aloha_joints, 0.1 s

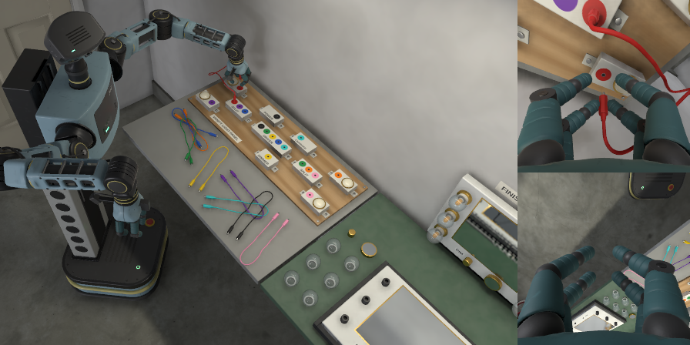R joints 24 133 -12 102 -48 97 91, 322 -458 390, 0 0 -100, 0 100 0, 20, tips 19 -18 131, 19 18 131, -19 18 131, -19 -18 131. L joints 72 68 -77 84 69 -86 0, 511 483 105, 7 25 -97, -96 28 0, 27, tips 19 21 131, 19 -22 131, -19 -12 129, -19 11 129. Torso joints 686. Base. Camera 626 -1105 1500, 1 62 -79, 99 8 7
[1.265, 1.189, -1.338, 1.461, 1.203, -1.504, -0.004, 0.24, 0.019, 0.021, 0.131, 0.019, -0.022, 0.131, -0.019, -0.012, 0.129, -0.019, 0.011, 0.129, 0.419, 2.324, -0.206, 1.774, -0.835, 1.701, 1.581, 0.18, 0.019, -0.018, 0.131, 0.019, 0.018, 0.131, -0.019, 0.018, 0.131, -0.019, -0.018, 0.131, 0.686, 0.000, 0.000, 0.000]

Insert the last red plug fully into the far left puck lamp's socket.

[1.245, 1.192, -1.346, 1.474, 1.180, -1.475, 0.006, 0.24, 0.019, 0.021, 0.131, 0.019, -0.022, 0.131, -0.019, 0.005, 0.121, -0.019, -0.005, 0.121, 0.419, 2.324, -0.207, 1.775, -0.835, 1.701, 1.581, 0.18, 0.019, -0.018, 0.131, 0.019, 0.019, 0.131, -0.019, 0.019, 0.131, -0.019, -0.019, 0.131, 0.686, 0.000, 0.000, 0.000]
